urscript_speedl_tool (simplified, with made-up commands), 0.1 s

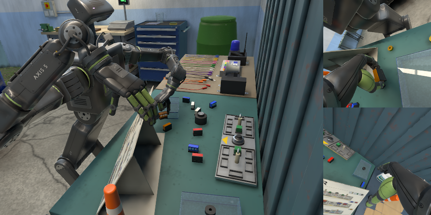R -89 284 495, 0 100 0, 95 0 -31, 96, tips 15 -12 123, 21 106 124, 4 106 125, -13 107 122, -28 104 102. L -24 588 1016, 7 98 -18, 93 0 38, 39, tips 15 -20 124, 24 -74 125, 6 -74 125, -10 -40 59, -21 -41 53. Base. Camera 660, -2 48 88, 100 5 0

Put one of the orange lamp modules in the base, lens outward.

right: speedl(in_tool([0.000, 0.000, 0.000, 0.00, 0.00, 0.00]), a=5)
right: rq_move(0)
right: set_thumb([0.000, 0.000, 0.000])
right: set_index([0.000, 0.000, 0.000])
right: set_middle([0.000, 0.000, 0.000])
right: set_ring([0.000, 0.000, 0.000])
right: set_little([0.000, 0.000, 0.000])
left: speedl(in_tool([-0.182, 0.138, 0.030, -0.06, 0.05, -0.60]), a=5)
left: rq_move(190)
left: set_thumb([0.000, 0.000, 0.000])
left: set_index([0.000, 0.000, 0.000])
left: set_middle([0.000, 0.000, 0.000])
left: set_ring([0.000, 0.000, 0.000])
left: set_little([0.000, 0.000, 0.000])
set_base([0.000, 0.000, 0.00])
